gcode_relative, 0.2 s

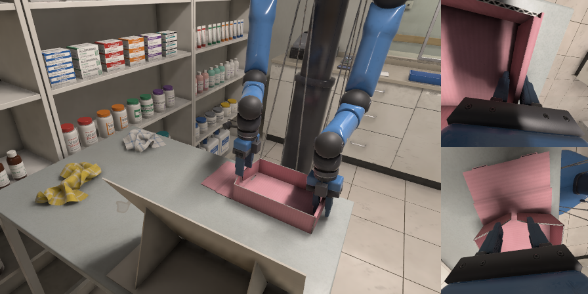R 480 -60 889, -1 0 -100, -100 5 1, 52. L 490 219 842, 1 14 -99, 4 99 14, 25. Base. Camera 1241 257 1439, -76 -41 -50, -50 87 4

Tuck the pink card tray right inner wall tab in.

T1 G91 G1 X0.0 Y0.0 Z0.0 A0.0 B0.0 C0.0 S52.2
T2 G91 G1 X0.0 Y0.0 Z0.0 A0.0 B0.0 C0.0 S29.3
